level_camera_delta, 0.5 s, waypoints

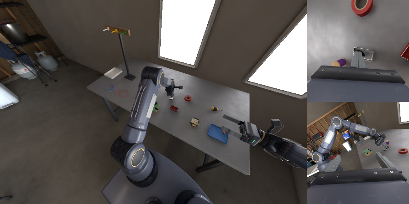R 356 454 248, -81 7 59, 57 36 74, 110. L 177 694 676, 29 89 34, -24 41 -88, 0. Camera 736, 0 77 64, 100 0 0

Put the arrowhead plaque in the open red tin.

R500500500 L500502500500500500524
